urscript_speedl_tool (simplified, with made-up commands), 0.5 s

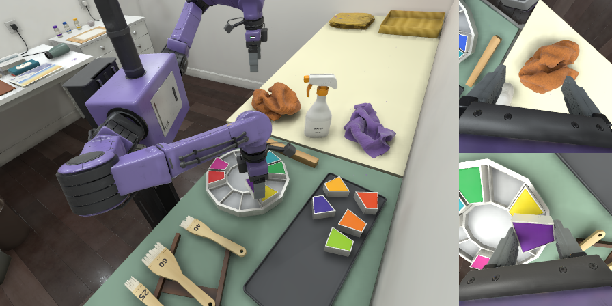R 10 567 452, 1 100 -1, 13 -1 -99, 58. L 48 409 909, 0 100 0, 18 0 98, 94. Base. Camera 1534, -8 69 72, 99 12 0

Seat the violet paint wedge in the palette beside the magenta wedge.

right: speedl(in_tool([-0.058, -0.261, 0.025, 0.00, 0.00, -0.54]), a=5)
right: rq_move(114)
left: speedl(in_tool([0.000, 0.000, 0.000, 0.00, 0.00, 0.00]), a=5)
left: rq_move(0)
set_base([0.000, 0.000, 0.000])
